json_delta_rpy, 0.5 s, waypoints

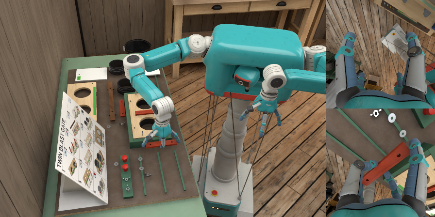R 458 -358 119, 0 -1 -100, -94 -35 0, 22, tips 0 -17 123, 78 0 121, 0 18 123, -77 0 121. L 419 27 295, 0 0 -100, 0 -100 0, 126, tips 0 73 123, 73 0 123, 0 -73 123, -73 0 123. Base. Camera 1358 -202 1135, -74 -13 -67, -19 98 2

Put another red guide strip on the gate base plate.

{"right": {"position": {"x": -79.5, "y": -48.1, "z": -0.7}, "rotation": {"roll": 0.1, "pitch": 0.4, "yaw": 0.0}, "grip": 0.06, "thumb": {"thumb_x": 0.0, "thumb_y": 5.6, "thumb_z": -2.3}, "index": {"index_x": -0.1, "index_y": 0.0, "index_z": 0.1}, "middle": {"middle_x": 0.0, "middle_y": -7.9, "middle_z": -3.9}, "ring": {"ring_x": 0.3, "ring_y": 0.0, "ring_z": 0.2}}, "left": {"position": {"x": -0.4, "y": 0.0, "z": 0.2}}}
